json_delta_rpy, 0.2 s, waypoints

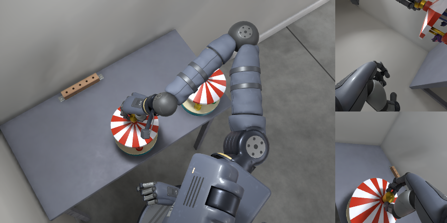R 425 -131 1024, 0 0 -100, 96 27 0, 21, tips 15 28 124, 24 64 125, 6 63 125, -10 41 57, -22 41 52. L 239 44 931, 51 61 -60, -63 -21 -75, 25, tips 16 -19 107, 17 -75 107, 6 -43 74, -10 -40 66, -21 -39 59. Base. Camera 104 154 2216, 19 -30 -94, -77 -63 4

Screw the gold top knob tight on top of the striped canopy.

{"right": {"position": {"x": -0.4, "y": 1.9, "z": -2.1}, "rotation": {"roll": -0.5, "pitch": 0.0, "yaw": -25.0}, "grip": 0.06, "thumb": {"thumb_x": 2.1, "thumb_y": 20.7, "thumb_z": -6.6}, "index": {"index_x": -2.6, "index_y": -10.8, "index_z": -3.2}, "middle": {"middle_x": 0.4, "middle_y": -10.3, "middle_z": -4.0}, "ring": {"ring_x": -1.0, "ring_y": 1.0, "ring_z": -1.0}, "little": {"little_x": 0.0, "little_y": 1.0, "little_z": -1.0}}, "left": {"position": {"x": 0.5, "y": 0.3, "z": -0.3}, "rotation": {"roll": 0.0, "pitch": 0.1, "yaw": 0.0}, "thumb": {"thumb_x": 0.0, "thumb_y": -0.7, "thumb_z": 0.0}, "index": {"index_x": 0.0, "index_y": 0.1, "index_z": -0.1}, "middle": {"middle_x": 0.0, "middle_y": -0.1, "middle_z": -0.5}, "ring": {"ring_x": 0.0, "ring_y": -0.1, "ring_z": 0.0}, "little": {"little_x": 0.2, "little_y": 0.0, "little_z": 0.0}}, "base": {"forward": 0.1, "left": 0.0, "turn_left": 0.0}}
